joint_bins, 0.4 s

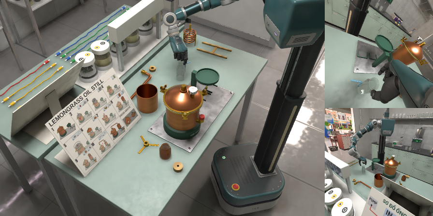R joints 12 57 -27 80 96 -83 -107, 377 -342 135, -1 0 -100, -26 96 1, 31, tips 15 15 124, 15 79 125, 6 43 75, -10 40 66, -21 39 60. Torso joints 896. Base. Camera 745 1028 1250, -13 -67 -73, -98 20 -1

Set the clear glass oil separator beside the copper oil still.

127 125 127 125 125 132 127 83 128 128 128 128 128 128 128 128 128 128 128 128 128 128 128 128 128 128 128
